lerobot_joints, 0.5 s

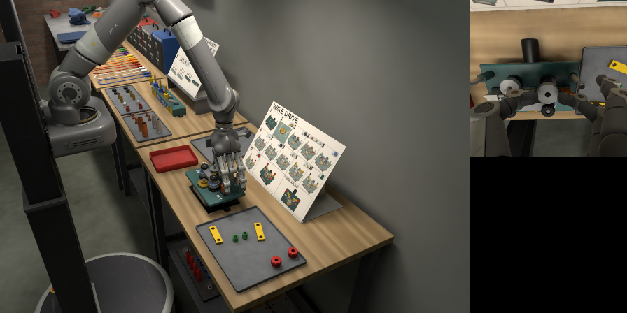R joints 9 39 -24 115 18 36 33, 482 -236 119, 0 -1 -100, -7 -100 1, 32, tips 0 -30 158, 30 94 176, 0 25 160, -30 99 175. Torso joints 867. Base. Camera -6 -1231 863, 40 75 -52, 89 -47 1
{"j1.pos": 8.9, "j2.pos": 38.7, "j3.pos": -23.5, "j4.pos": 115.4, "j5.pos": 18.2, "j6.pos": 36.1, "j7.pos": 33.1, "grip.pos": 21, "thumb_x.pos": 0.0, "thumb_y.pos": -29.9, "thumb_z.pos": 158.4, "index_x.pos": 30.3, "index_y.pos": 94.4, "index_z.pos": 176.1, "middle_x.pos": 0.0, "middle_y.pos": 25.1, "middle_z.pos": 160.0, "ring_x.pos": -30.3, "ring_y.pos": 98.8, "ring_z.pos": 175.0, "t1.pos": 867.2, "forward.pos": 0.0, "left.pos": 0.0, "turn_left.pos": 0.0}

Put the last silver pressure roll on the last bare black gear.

{"j1.pos": 10.6, "j2.pos": 41.8, "j3.pos": -21.4, "j4.pos": 115.1, "j5.pos": 21.1, "j6.pos": 32.6, "j7.pos": 32.3, "grip.pos": 11, "thumb_x.pos": 0.0, "thumb_y.pos": -19.4, "thumb_z.pos": 153.6, "index_x.pos": 30.3, "index_y.pos": 94.8, "index_z.pos": 176.0, "middle_x.pos": 0.0, "middle_y.pos": 9.8, "middle_z.pos": 153.4, "ring_x.pos": -30.3, "ring_y.pos": 96.4, "ring_z.pos": 175.6, "t1.pos": 867.3, "forward.pos": 0.0, "left.pos": -0.1, "turn_left.pos": 0.0}
